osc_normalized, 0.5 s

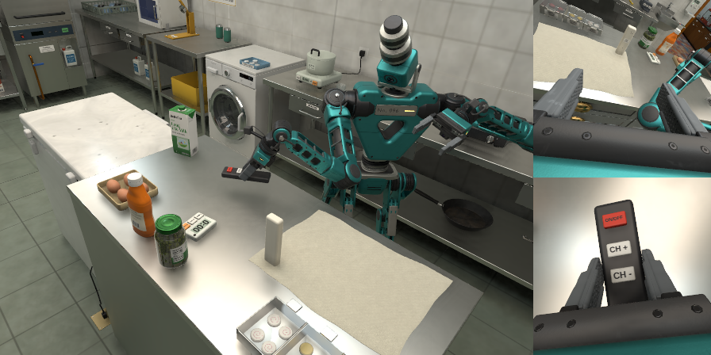R 305 -553 85, -9 -56 -82, -99 17 0, 49. L 393 11 281, 51 -81 -28, -77 -58 27, 94. Camera 1404 -499 789, -83 2 -55, 0 100 3

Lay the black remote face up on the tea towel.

[0.212, 0.277, 0.035, -0.001, -0.001, 0.565, 0.16, 0.000, 0.000, 0.000, 0.000, 0.000, 0.000, -1.00]
